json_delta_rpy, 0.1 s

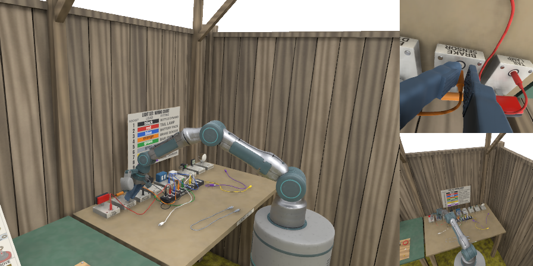R 816 176 897, 39 14 -91, 8 98 19, 10. Base. Camera -215 1284 1619, 47 -85 -23, -87 -50 5

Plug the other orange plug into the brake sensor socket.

{"arm": {"position": {"x": -0.2, "y": 0.5, "z": -2.2}, "grip": 0.06}}
